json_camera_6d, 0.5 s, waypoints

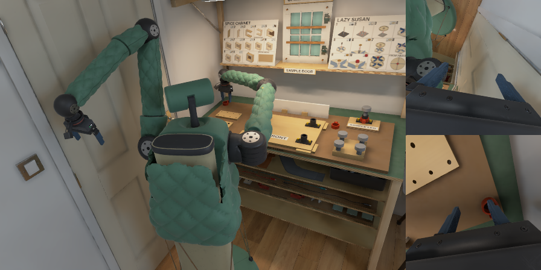R 185 -276 2175, 13 85 51, -71 -28 65, 63. L -490 19 1200, 9 62 78, -95 -17 25, 110. Base. Camera 991, -14 -85 -51
{"right": {"position": [0.185, -0.276, 2.175], "rotation": [-0.690, 0.451, -0.566, -0.712, -0.278, 0.645], "gripper": 0.063}, "left": {"position": [-0.490, 0.019, 1.200], "rotation": [-0.283, 0.766, -0.577, -0.955, -0.166, 0.247], "gripper": 0.110}, "base": [0.000, 0.000, 0.000]}

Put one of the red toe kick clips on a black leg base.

{"right": {"position": [0.178, -0.285, 2.227], "rotation": [-0.569, 0.492, -0.659, -0.811, -0.203, 0.549], "gripper": 0.063}, "left": {"position": [-0.490, 0.019, 1.201], "rotation": [-0.283, 0.766, -0.578, -0.955, -0.167, 0.247], "gripper": 0.110}, "base": [0.000, 0.000, -0.001]}
